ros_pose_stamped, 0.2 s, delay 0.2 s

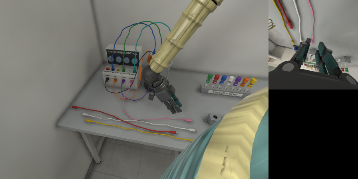R 512 -194 82, -35 -53 -77, 83 -55 0, 26. Base. Camera 134 133 602, 73 -20 -66, -27 -96 -1
pose: {position: {x: 0.5120, y: -0.1940, z: 0.0824}, orientation: {x: 0.829, y: 0.445, z: -0.298, w: 0.160}}
gripper: {position: 0.0263}
base: {forward: 0.0000, left: 0.0000, turn_left: 0.000}

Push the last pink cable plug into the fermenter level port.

pose: {position: {x: 0.5004, y: -0.2105, z: 0.0750}, orientation: {x: 0.805, y: 0.441, z: -0.348, w: 0.192}}
gripper: {position: 0.0303}
